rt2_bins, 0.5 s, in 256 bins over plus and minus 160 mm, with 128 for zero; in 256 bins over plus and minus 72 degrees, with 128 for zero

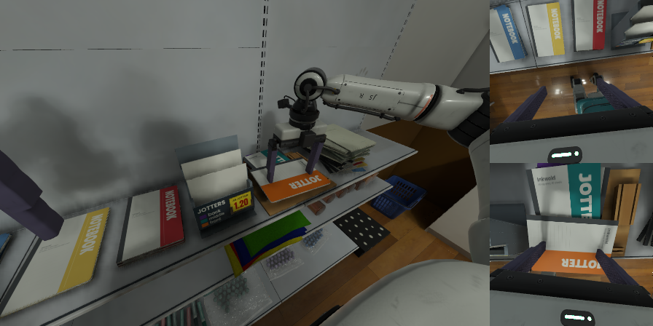R 429 -352 86, 1 0 -100, -19 -98 0, 128. L 333 166 263, 0 0 -100, 0 -100 0, 128. Base. Head -28 36. Camera 146 -40 417, 71 -38 -59, -47 -88 0

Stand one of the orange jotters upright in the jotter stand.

0 124 127 134 129 127 119 80 128 128 128 128 128 128 0 128 128 128 128 128
